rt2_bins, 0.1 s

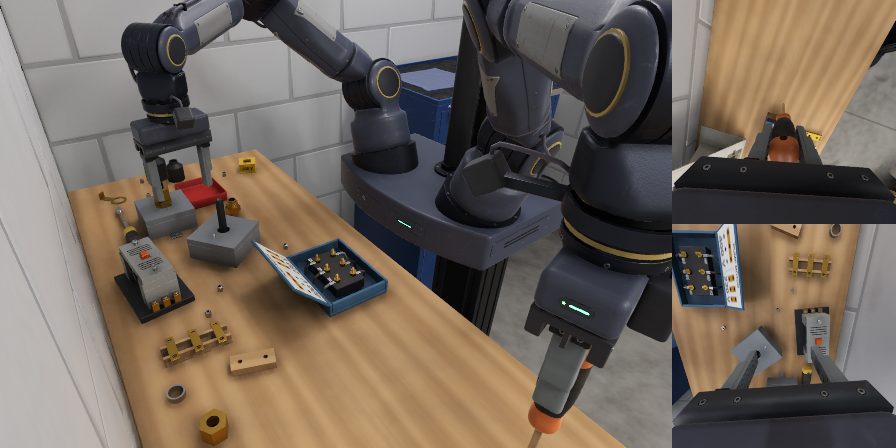R 567 -91 1064, -1 0 -100, 100 6 -1, 76. L 488 540 1144, 0 0 -100, -98 -21 0, 33. Base. Camera 762 628 1425, -49 -69 -53, -81 58 0

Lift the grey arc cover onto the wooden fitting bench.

0 143 123 120 128 128 128 80 128 128 128 128 128 128 255 128 128 128
